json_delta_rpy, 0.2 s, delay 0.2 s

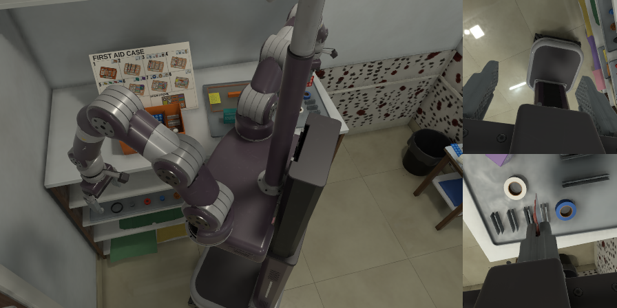R -27 -674 168, 0 0 -100, 53 -85 0, 3. L 418 179 213, 0 0 -100, 0 -100 0, 94. Base. Camera -130 559 1168, 20 -57 -80, -93 -36 2

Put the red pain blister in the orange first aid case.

{"right": {"position": {"x": 46.9, "y": 33.4, "z": -0.5}, "rotation": {"roll": 0.0, "pitch": 0.0, "yaw": 0.4}, "grip": 0.00}}
